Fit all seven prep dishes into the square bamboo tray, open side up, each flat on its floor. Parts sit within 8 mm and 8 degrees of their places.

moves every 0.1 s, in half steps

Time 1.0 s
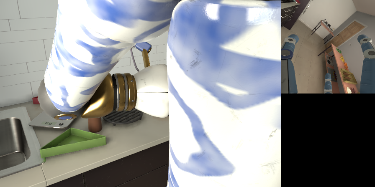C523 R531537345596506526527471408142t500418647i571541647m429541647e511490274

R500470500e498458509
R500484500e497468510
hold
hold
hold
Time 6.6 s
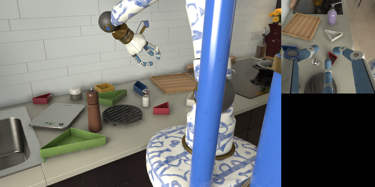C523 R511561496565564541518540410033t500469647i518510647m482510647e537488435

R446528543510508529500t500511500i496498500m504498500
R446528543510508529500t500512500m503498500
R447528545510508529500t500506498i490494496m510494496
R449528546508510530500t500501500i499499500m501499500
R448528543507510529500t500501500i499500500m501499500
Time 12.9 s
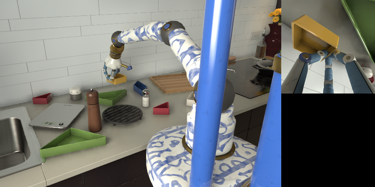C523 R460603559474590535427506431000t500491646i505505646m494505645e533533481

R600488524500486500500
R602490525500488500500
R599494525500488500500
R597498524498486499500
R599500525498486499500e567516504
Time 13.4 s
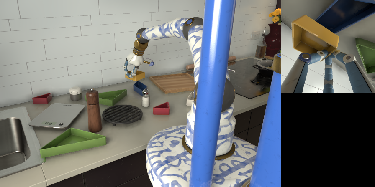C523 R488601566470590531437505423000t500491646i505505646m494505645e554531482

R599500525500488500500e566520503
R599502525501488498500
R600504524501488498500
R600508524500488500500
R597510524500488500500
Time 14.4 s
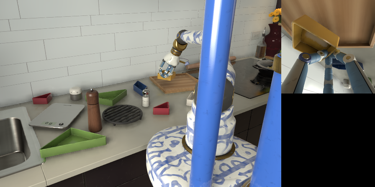C523 R534606577464590524455505411000t500491646i504505646m494505645e575545483

hold
R502500501501500498500
hold
hold
R501514496501500498500
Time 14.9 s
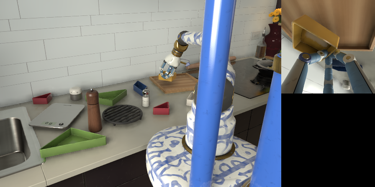C523 R535607577464590524455506411000t500491646i504505646m494505645e575546483

R502528494
R501530496501498498500
R501524498
R501516498
R500512500
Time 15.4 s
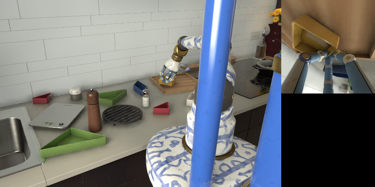C523 R535614576465591524456507410000t500491646i504505646m494505645e577548483

R500508500
R500506500
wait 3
Rt500515492i483489488m517490488
Rt500499500i499500500m501500500
Ri501500500m499500500
Rt500499500i501501500m499501500
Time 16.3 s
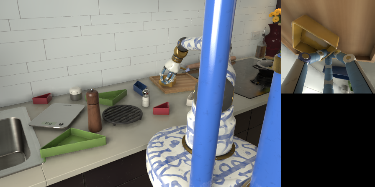C523 R535616576465591524456507411003t500489647i506506647m493506646e577548483

Rt500499499i502501499m499501499
Rt500498499i502501499m498501499
Rt500494500i507502500m495502500
Rt500493500i507502500m494502501
Rt500496501
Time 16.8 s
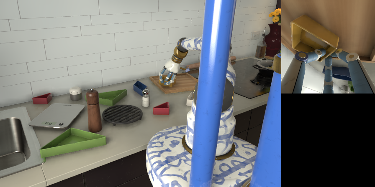C523 R535616576465591524456507411013t500484646i511508646m489508646e577548483

Ri504501501
R500494500
R500486500
R500472500500502500500m499500500
R500454497500504500500
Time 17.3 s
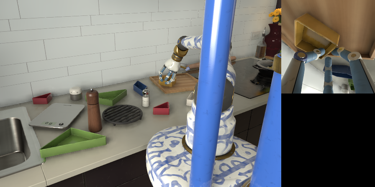C523 R535613576465591524455507411018t500483647i515509647m486509646e576547483

R503450490496510499500e506472490
R509460476491522498500
R514474465488530498500
R517482454487534497500
R517486452487536497500
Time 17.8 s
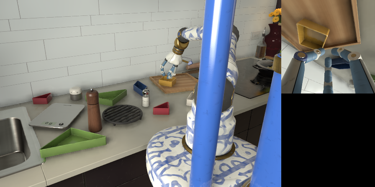C523 R538603569472593524437502422019t500483647i515509647m485509646e581535477

R518490450490536497500
R518492450490536497500
R517494452490536497500
R517496452490536497500
R517496452493536496500
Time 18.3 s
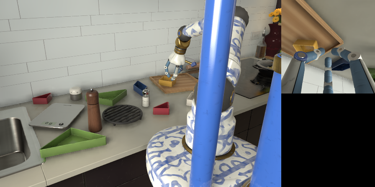C523 R543602555484596524414498449019t500483647i515509647m485509646e583519468

R518496450493536496500
R518498450493536496500
R518500450495536496500e492462470
R518500450495536496500e489462470
R518500453495536496500
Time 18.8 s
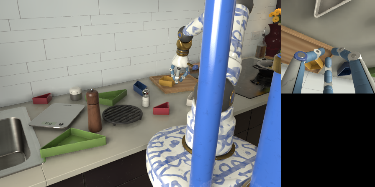C523 R549602541495597524402500482019t500483647i515509647m485509646e580507459

R517502452495536496500
R517504452498536496500
R517504452498536496500
R517506452500538497500
R518508453501536496500
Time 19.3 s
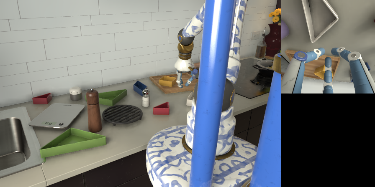C523 R554603528507597523402503517019t500483647i515509647m485509646e573497450

R516510459501532496500
R513512466501526496500
R508512478500520497500
R505510488500512497500
R501508496500506500500
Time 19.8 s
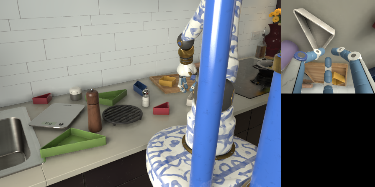C523 R557606520514597522408505538019t500483647i515509647m485508646e567494447

hold
hold
hold
R503504503
R506510505500502497500
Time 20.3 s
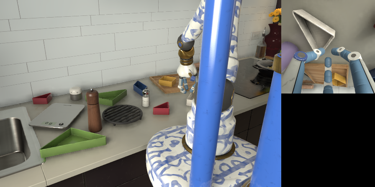C523 R558607520515597522408505540019t500483647i515509647m485508646e567494448

R506516505
R505520504
R504522501
R502522501
R500522500
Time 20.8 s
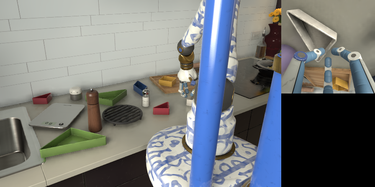C523 R559613521516596521409506540019t500483647i515509647m485509646e567497451

R500520500
R500514500
R500510500
Re506504502
hold
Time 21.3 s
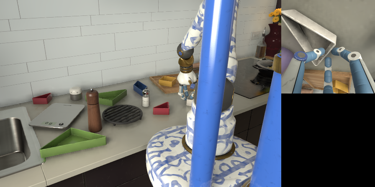C523 R559616521516596521409506540019t500483647i515509647m485509646e567498454

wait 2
Rt500504500i497498500m502499500
Rt500506500i495497500m504498500
hold
Rt500506499i495497499m504498500
Rt500506499i495497499m504497500
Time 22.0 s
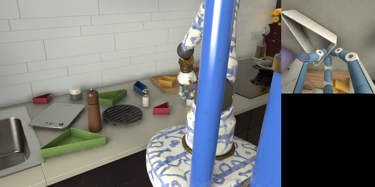C523 R559616521516596522409506540009t500488647i510506647m489507647e568498453

Rt500501500i495497500m504497500
Rm500499500
Ri495496499
Rt500513493i488492491m513492492
Rt500523487i476485480m526485481
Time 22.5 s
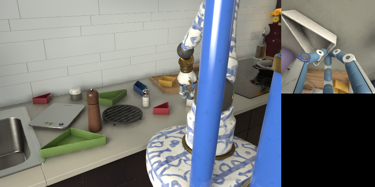C523 R559616521516596522409506540004t500489647i506505647m491505646e568498453

R500498500t500530480i469481469m533481471
R500490500m530482472
R500480500m530482472
R496464505500492500500
R490450515500482500500
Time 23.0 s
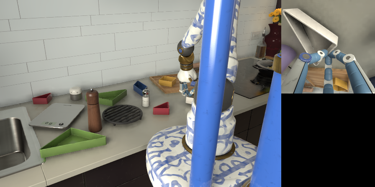C523 R558612521515596522408506538000t500491646i504505646m494504645e568497451

R478444536500474500500
R462450555500468500500
R454462568500464500500
R448472574500464500500
R447482579500464500500
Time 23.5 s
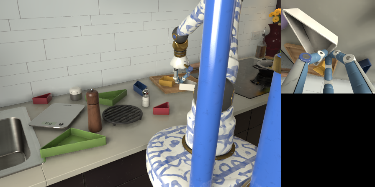C523 R548600537508597525401506509000t500491646i504505646m494505645e570501456

R447488579502464501500
R449496577503464500500e499556557
R451502571503466500500
R459508562502470501500
R467512548503476500500
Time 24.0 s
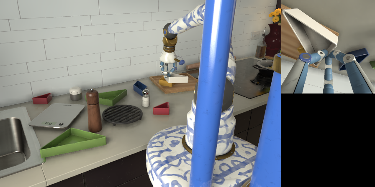C523 R534600557499597525403505477000t500491646i504505646m494505645e569516471

R478512529503484500500
R488512514503490500500
R498506506
hold
R500498500
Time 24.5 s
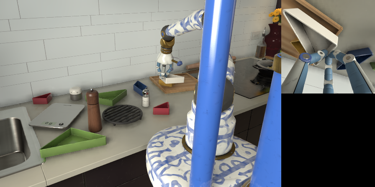C523 R531602561496596526405505468000t500491646i504505646m494505645e567521474

hold
hold
R501502498501498496500
R504508498502496494500
R503514497502496494500
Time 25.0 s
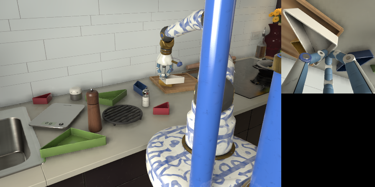C523 R532604561498596527406508467000t500491646i504505646m494504645e567521474

R503516497501498496500
R501516498
R500516500501500498500
R501518506
R501518508
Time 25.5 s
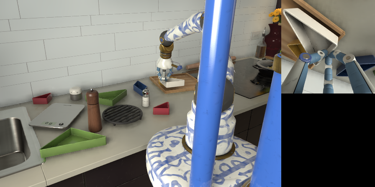C523 R532609562500596528406510466000t500491646i504505646m494505645e566522476

R501516506
R502512501
R501512498
R501514498
R500514497
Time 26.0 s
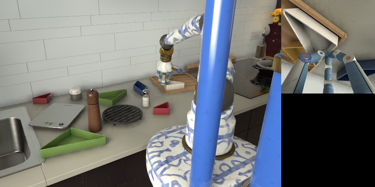C523 R532613562500596528406509466000t500491646i504505646m494505645e566524477

R497512495
R497508495
R500504497
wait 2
R500504500t500515492i484489488m517490488
Rt500499500i499500500m501500500
Ri501500500m499500500
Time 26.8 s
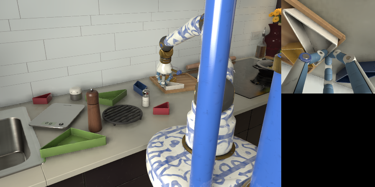C523 R532615562500596528406510466002t500490647i505506646m493505646e566524477

Rt500498500i501501500m499501500
Rt500499499i502501499m499501499
Rt500498499i502501499m498501499
Rt500494500i508503500m495502500
Rt500494500i510503501m495502501
